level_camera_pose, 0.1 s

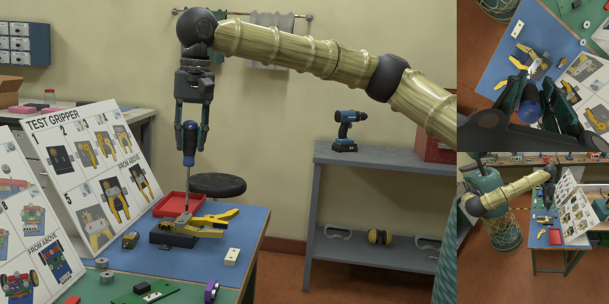R -70 205 1012, -3 100 1, -99 -2 -12, 31. Base. Camera 428, 1 22 98, 100 -6 0
R483551503497600501401498488031 B500500500

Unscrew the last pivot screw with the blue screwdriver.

R481550500498600502401498513000
